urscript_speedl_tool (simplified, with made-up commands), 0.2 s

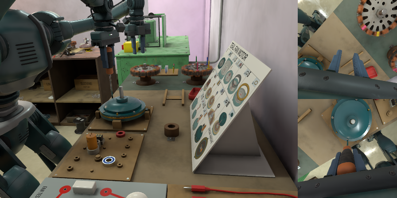R -161 194 884, 0 100 -1, -47 0 -88, 29. L -56 190 1108, 0 100 0, 89 0 45, 30. Base. Camera 386, -2 36 93, 100 5 0

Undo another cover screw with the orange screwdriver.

right: speedl(in_tool([-0.002, 0.001, 0.002, -0.01, 0.00, 2.10]), a=5)
right: rq_move(254)
left: speedl(in_tool([0.000, 0.000, 0.000, 0.00, 0.00, 0.00]), a=5)
left: rq_move(186)
set_base([0.000, 0.000, 0.00])
